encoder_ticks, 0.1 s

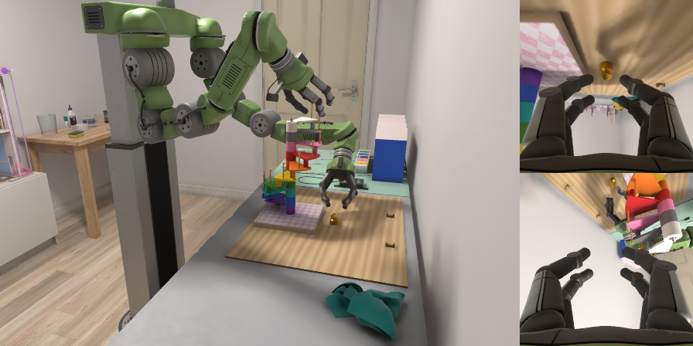R joints 20 9 80 51 115 -155 -67, 577 -192 1171, 41 58 -71, -82 57 0, 44, tips 18 -30 147, 18 30 147, -18 30 147, -18 -30 147. L joints -8 30 23 41 77 -105 -138, 625 -50 850, 0 -69 -72, 100 0 0, 37, tips 18 26 147, 18 -26 146, -18 -26 146, -18 27 147. Torso joints 679. Base. Camera 762 -1156 1310, -32 89 -31, 94 33 -1
2270,2155,2963,2631,3355,286,1291,44,18,-30,147,18,30,147,-18,30,147,-18,-30,147,1960,2387,2314,2511,2922,848,473,37,18,26,147,18,-26,146,-18,-26,146,-18,27,147,679,0,0,2048

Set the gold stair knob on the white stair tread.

2270,2156,2963,2631,3355,286,1291,44,18,-31,146,18,30,146,-18,30,147,-18,-29,147,1938,2429,2257,2474,2900,909,425,37,18,27,147,18,-26,147,-18,-26,147,-18,27,147,679,0,0,2048
